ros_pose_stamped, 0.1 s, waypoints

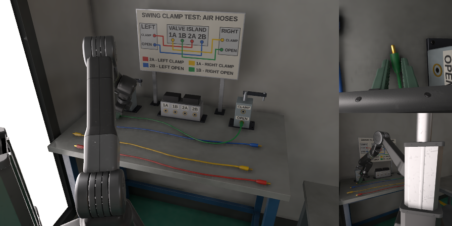R 336 643 870, -12 48 -87, 68 67 28, 19. Base. Camera -45 -547 1562, 43 76 -49, 86 -50 -2
pose: {position: {x: 0.3356, y: 0.6427, z: 0.8698}, orientation: {x: -0.346, y: -0.903, z: -0.209, w: 0.144}}
gripper: {position: 0.0195}
base: {forward: 0.0000, left: 0.0000, turn_left: 0.000}

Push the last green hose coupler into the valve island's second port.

pose: {position: {x: 0.3381, y: 0.6448, z: 0.8680}, orientation: {x: -0.359, y: -0.905, z: -0.160, w: 0.165}}
gripper: {position: 0.0196}
base: {forward: -0.0002, left: -0.0001, turn_left: 0.000}
